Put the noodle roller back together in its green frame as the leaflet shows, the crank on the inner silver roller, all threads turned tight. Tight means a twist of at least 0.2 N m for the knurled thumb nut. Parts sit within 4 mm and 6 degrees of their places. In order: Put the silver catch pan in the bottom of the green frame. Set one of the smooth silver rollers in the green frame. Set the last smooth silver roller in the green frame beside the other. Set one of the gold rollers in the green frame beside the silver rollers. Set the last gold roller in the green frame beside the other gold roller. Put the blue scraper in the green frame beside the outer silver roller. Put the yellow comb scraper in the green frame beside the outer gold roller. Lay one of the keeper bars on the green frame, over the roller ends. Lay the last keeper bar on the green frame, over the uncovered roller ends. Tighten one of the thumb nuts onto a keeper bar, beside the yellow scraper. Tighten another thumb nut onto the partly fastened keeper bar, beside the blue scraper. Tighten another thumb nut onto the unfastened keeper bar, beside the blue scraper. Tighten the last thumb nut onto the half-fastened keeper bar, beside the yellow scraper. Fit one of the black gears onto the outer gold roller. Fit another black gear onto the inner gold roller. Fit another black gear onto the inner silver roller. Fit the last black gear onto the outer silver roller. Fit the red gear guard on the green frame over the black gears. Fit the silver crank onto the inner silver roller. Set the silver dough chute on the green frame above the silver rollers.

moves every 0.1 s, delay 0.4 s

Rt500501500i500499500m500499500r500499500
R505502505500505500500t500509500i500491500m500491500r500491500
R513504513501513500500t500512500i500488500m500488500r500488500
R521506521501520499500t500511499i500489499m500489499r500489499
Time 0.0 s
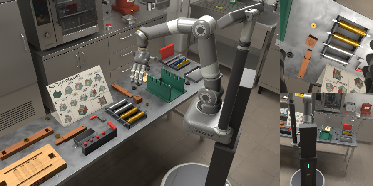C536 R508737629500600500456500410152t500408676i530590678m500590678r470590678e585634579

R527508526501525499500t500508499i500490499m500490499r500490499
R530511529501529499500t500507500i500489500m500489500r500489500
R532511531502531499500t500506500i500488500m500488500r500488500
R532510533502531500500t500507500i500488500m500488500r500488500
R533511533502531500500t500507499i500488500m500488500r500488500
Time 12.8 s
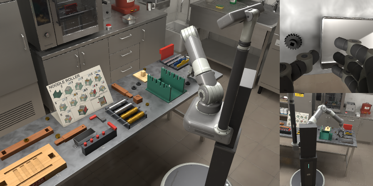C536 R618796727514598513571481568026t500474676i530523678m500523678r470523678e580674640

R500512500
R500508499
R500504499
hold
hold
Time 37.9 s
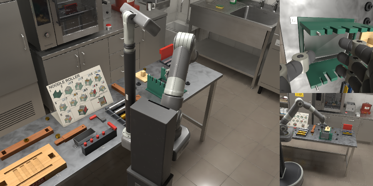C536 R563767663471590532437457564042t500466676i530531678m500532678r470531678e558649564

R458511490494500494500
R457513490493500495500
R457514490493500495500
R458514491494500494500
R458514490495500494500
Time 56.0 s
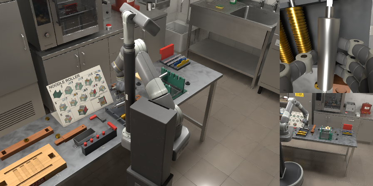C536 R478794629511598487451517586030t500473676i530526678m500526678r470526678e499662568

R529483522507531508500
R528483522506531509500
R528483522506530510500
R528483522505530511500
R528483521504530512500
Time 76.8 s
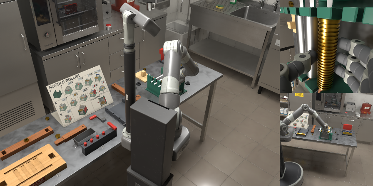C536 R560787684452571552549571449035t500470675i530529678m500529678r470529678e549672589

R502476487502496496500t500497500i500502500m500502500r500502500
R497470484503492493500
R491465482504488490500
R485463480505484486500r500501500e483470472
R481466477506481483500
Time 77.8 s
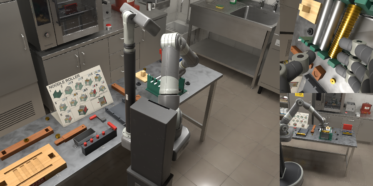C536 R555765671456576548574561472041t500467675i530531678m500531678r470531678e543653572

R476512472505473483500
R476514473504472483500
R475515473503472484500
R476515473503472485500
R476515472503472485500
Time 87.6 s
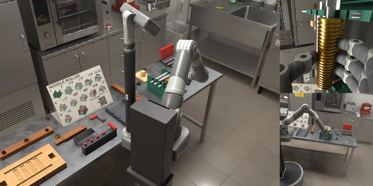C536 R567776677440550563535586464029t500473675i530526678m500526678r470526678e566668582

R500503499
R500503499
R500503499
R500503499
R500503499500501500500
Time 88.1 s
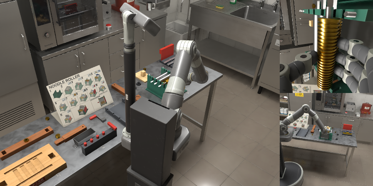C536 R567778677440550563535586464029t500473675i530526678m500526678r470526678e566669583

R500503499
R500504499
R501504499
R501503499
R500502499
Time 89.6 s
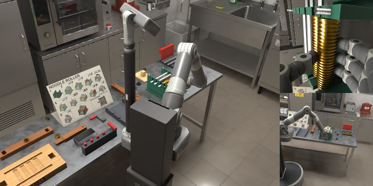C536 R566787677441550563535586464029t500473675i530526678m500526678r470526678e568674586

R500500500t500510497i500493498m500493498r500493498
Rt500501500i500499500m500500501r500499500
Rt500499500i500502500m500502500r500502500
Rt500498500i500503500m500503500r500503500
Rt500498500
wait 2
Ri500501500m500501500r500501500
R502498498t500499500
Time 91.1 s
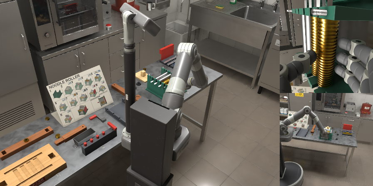C536 R568786675441550563535586464037t500469675i530530678m500530679r470530678e569674586

R494469485
R492471486
R492477487
R494485490
R497493496500499501500
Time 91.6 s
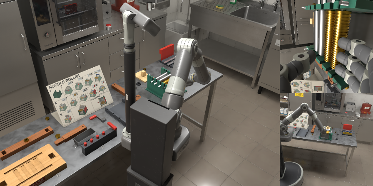C536 R569772668441550564535586464039t500468676i530530678m500530679r470530678e567664578

hold
hold
hold
R500500499 B502500498
B509500492
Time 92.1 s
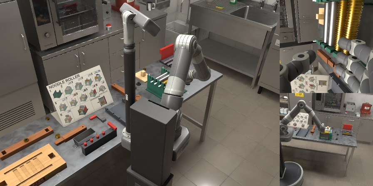C536 R566764663441550563534587464039t500468676i530530678m500530679r470530678e563655570

B520500482
B530499473
R503501501 B539499464
B547498458
B555498452
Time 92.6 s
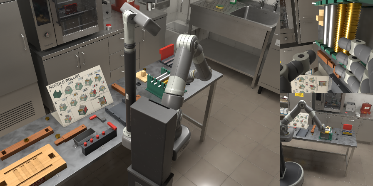C536 R569763664442550564534587463039t500468676i530530678m500530679r470530678e565655572

B560497448
B564497443
R502500499 B566496441
B567496441
B566496443
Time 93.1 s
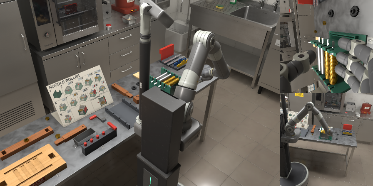C536 R617764677454550573527587458039t500468676i530530678m500530679r470530678e597655587

B564497446
B559497449
B553497453
R499499499 B545498460
B537499469
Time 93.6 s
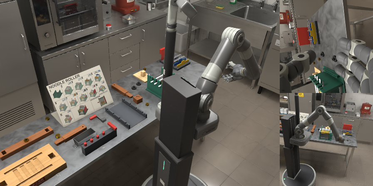C536 R674764680469550581518587453039t500468676i530530678m500530679r470530678e631655595

B528499476
R498499500 B518499483
R498499500 B508499493
B504499503
R498499501 B506499512
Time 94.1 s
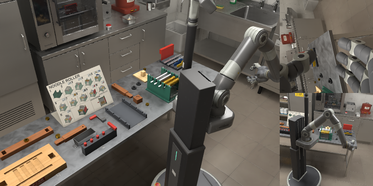C536 R716764676482550585510587451039t500468676i530530678m500530679r470530678e664655598

B512500521
R501501501 B518500531
B524500540
B528501549
B532501558
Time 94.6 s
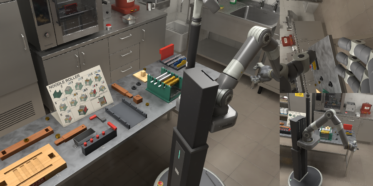C536 R720764678482550585510587451039t500468676i530530678m500530679r470530678e670655600

R499500501 B536502564
R499500501 B540502571
B543503575
B546503579
B547504581
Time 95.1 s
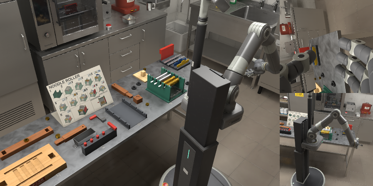C536 R712764702468550581518587454039t500468676i530530678m500530679r470530678e674655615

B548504583
B549504582
B549504582
B548504580
B546504577
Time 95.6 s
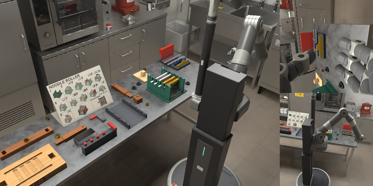C536 R686764739446550568531587461039t500468676i530530678m500530679r470530678e676655644

B544504573
B541504567
B537503560
B534503553
B530502547
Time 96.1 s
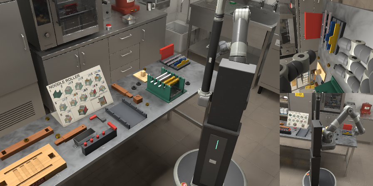C536 R649764768428550549541587472039t500468676i530530678m500530679r470530678e668655675

R501500500 B525502539
B519502532
B514501523
B509501514
R502500500
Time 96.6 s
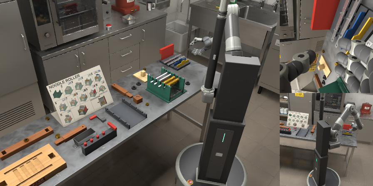C536 R618764782420550532546587481039t500468676i530530678m500530679r470530678e656655696

hold
hold
hold
hold
hold
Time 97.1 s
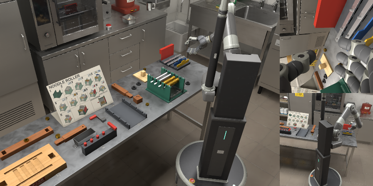C536 R610764785418550527547587484039t500468676i530530678m500530679r470530678e652655702

hold
hold
hold
R497505502495501494500t500509500i500491500m500490500r500491500
R493510504489503487500t500513500i500488500m500487500r500487500
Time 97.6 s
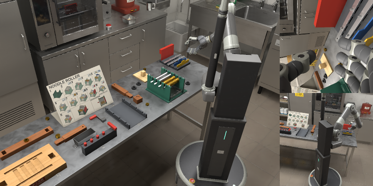C536 R610764785418550527547587484039t500468676i530530678m500530679r470530678e651655702

R489512506485505482500i500488500
R488515507483507478500t500508498i500496499m500496499r500496499
R489516508483508476500t500502499i500499499m500498499r500499499
R488517509484509476500t500502500i500498500r500499500
R487518509484510474500m500499500
R486519509484510472500
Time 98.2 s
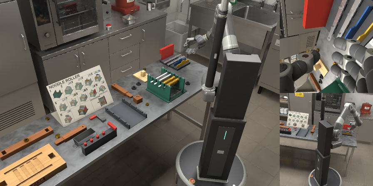C536 R607768786428566522560575471019t500477676i530520678m500519679r470519678e644655700

R485520510486511471500i500499500e443545507
R485520509488511472500e447554510
R487518507490510475500e461554513
R490516506492509479500
R494511504495506486500
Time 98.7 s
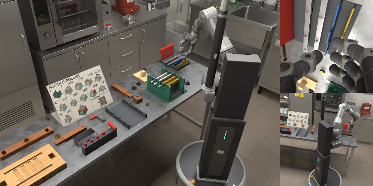C536 R602778790469595505577528442013t500481676i530517678m500517678r470517678e620665700

R498505501498502494500
R500501499
hold
hold
R500506500
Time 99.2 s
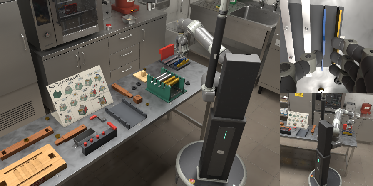C536 R597787794510599489568486428013t500481676i530517678m500517678r470517678e602691707

R500514500
R500520500
R500521500
R500517499
R500512499
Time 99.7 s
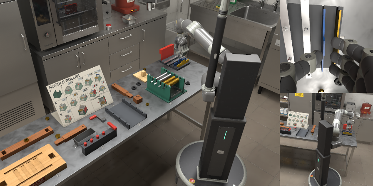C536 R597788794510599489568486428013t500481676i530517678m500517678r470517678e601691707

R500507500500499500500
hold
R501500500500500500500
Rt500505500i500495500m500495500r500495500
hold
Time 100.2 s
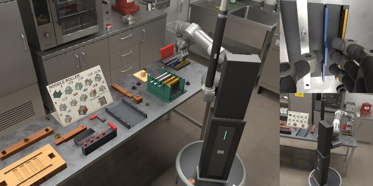C536 R597798793510599489568485428013t500481676i530517678m500517678r470517678e600696708

Rt500505500i500495500m500495500r500495500
Rt500505500i500495500m500495500r500494500
Rt500505500i500495500m500495500r500495500
Rt500501500i500499500m500499500r500499500
Rt500504498i500499499m500498499r500499499
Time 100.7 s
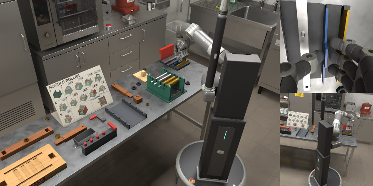C536 R597798793510599489568485429007t500484676i530514678m500514678r470514678e600696709

Rt500508496i500498498m500495497r500498498
R500499500t500510495i500496498m500494497r500496498
R500495500
R500491500t500509496i500497499m500492497r500497499
R500490500
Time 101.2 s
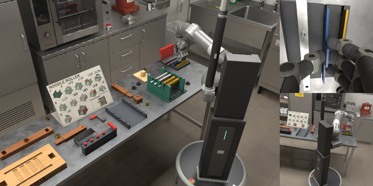C536 R597798793510599489568485429001t500487676i530509678m500512679r470509678e600696709

R500491500m500491497
R500491500
R500491500
R500494500
hold
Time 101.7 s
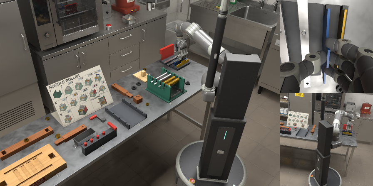C536 R597795793510599489568485429000t500489675i530506676m500512678r470506676e601695708

hold
R495493491500492501500
R490486482500483502500
R484480474500476504500
R482479471500472504500
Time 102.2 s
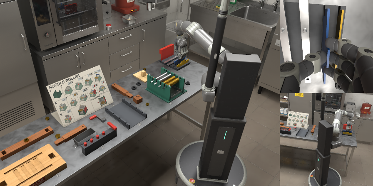C536 R597792794510599489568485429000t500489675i530506676m500512678r470506676e601693708

R481479469501469504500
R480480467501468504500
R480481466501467503500
R480483466501467502500
R479483466501467502500
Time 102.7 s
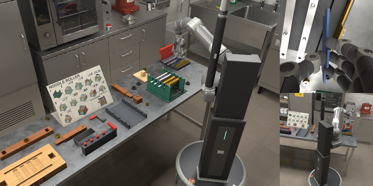C536 R590785784508599493589490455000t500489675i530506676m500512678r470506676e600680698

R479483466501467502500
R480483467502468501500
R480483467502468501500
R479483466502467501500
R480483467502467500500
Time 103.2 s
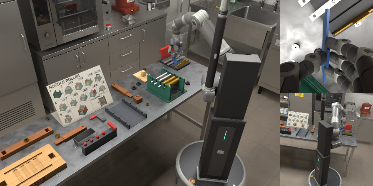C536 R579775765504600500598496517000t500489675i530506676m500512678r470506676e604661681

R480483467503468500500
R480483467503468499500
R479483466503467499500
R479484467503467499500
R480486467504468498500
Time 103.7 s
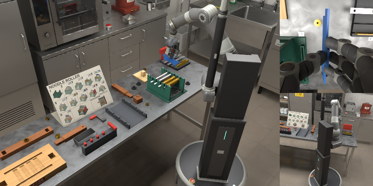C536 R568765747500600506569495572000t500489675i530506676m500512678r470506676e612649668

R480488467504468498500
R479493466504468497500t500507497m500490496e506494484
R480498466505468497500
R479503467505468497500
R481507468505469496500
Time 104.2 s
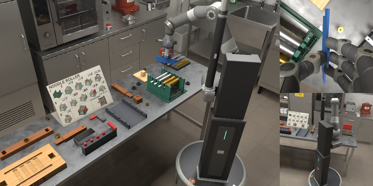C536 R556757729496599513513488598000t500489675i530506676m500512678r470506676e621641658

R483511473504473496500
R486513478504479497500
R491514485503486499500
R495512491501492500500
R499507496500496500500
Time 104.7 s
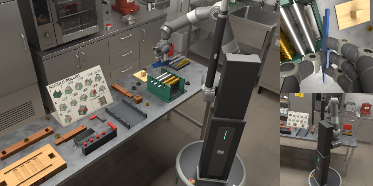C536 R545756711493598519453480586000t500489675i530506676m500512678r470506676e623639652

R500502499
hold
hold
hold
R500501501499500501500
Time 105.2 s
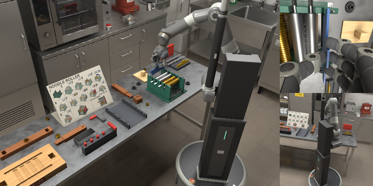C536 R540763703491597521433478571000t500489675i530506676m500512678r470506676e620640651

R501503501497499501500
R501504501496499502500
R501504502496500502500
R501505501497500501500
R500505500
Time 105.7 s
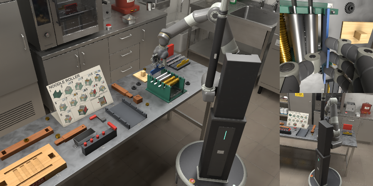C536 R540763703490598519433479571000t500489675i530506676m500512678r470506676e620640652

R500505500
R501505500
R501505500
R500505500
R500505500
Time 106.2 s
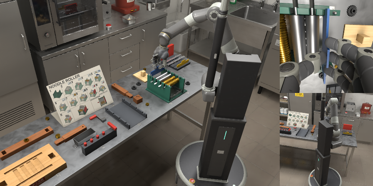C536 R540766704488598515433481571000t500489675i530506676m500512678r470506676e620641654

R500505500
R500505500
R501505500
R501505500
R500505500
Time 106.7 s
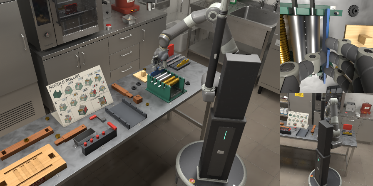C536 R541769704488598515433481571000t500489675i530506676m500512678r470506676e618642655

R500505500
R500505500
R501505500
R501505500
R500505500
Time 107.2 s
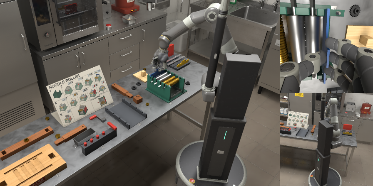C536 R541772704488598515433481571000t500489675i530506676m500512678r470506676e617643655

R500505500
R500504500
R501503499
R501502499
hold
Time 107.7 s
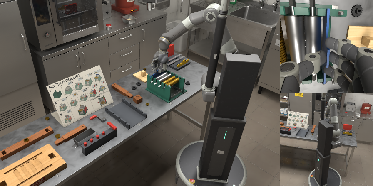C536 R541775704488598515433481571000t500489675i530506676m500512678r470506676e615643656

R500500500t500506498m500489496
hold
Rt500505499i500499500m500492497
Rt500502499m500498499r500499500
Rt500500499i500501500m500501500r500501500
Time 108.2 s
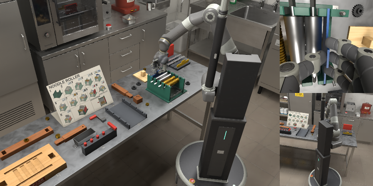C536 R541776704488598515433481571000t500489675i530506676m500512678r470506676e615644656

Rt500498499i500503500m500502500r500503500
Rt500497500i500504500m500503500r500504500
Rt500496500i500505500m500504500r500505500
Rt500494500i500508501m500505500r500509501
Rt500495500i500508501m500503500
Rr500506501
Ri500503501r500503501
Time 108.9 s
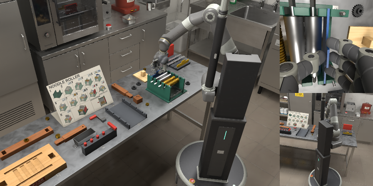C536 R541776704488598515433481571004t500486675i530508676m500514678r470508676e614644656

R500499500
R501493501
R503487504m500499499
R508483510499500500500m500499500
R514481518
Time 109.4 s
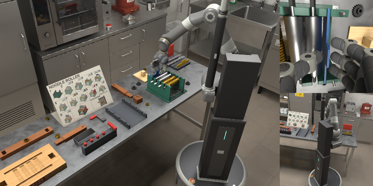C536 R541776704488598515433481571013t500481676i530517678m500518678r470517678e614644656

R521483528
R527487535
R530493539
R532498542499500499500
R533505543
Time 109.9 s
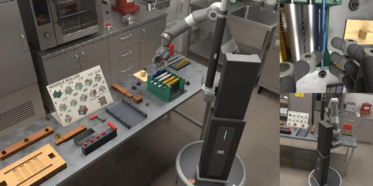C536 R545768710488598514433481571013t500481676i530517678m500517678r470517678e620642657

R532510543e501505518
R531512542e499507520
R532514542e500508524
R533515542500500500500e501510526
R532516542
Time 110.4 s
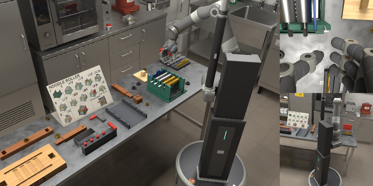C536 R562767732488598513432483572013t500481676i530517678m500517678r470517678e626641664

R532516542500500499500
R532515542
R531515541500500500500
R532515541500500500500
R531515540500500500500
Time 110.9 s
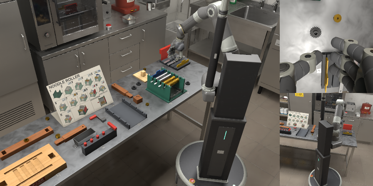C536 R579775755489599512432484572013t500481676i530517678m500517678r470517678e626646678

R529514538500500500500
R524511532
R519509525
R511505514
hold
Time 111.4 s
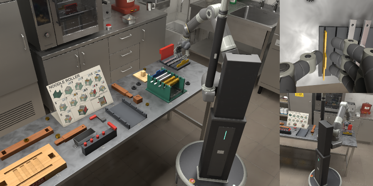C536 R596784778490599511432485572013t500481676i530517678m500517678r470517678e630655694

hold
hold
R500509500
R500518500
R500521499
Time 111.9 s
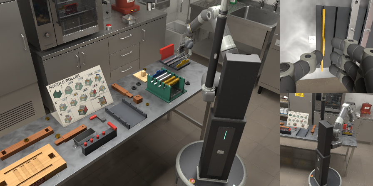C536 R603787787490599511432485572013t500481676i530517678m500517678r470517678e633660703

R500519500500500500500
R500515499
R500511500
hold
hold
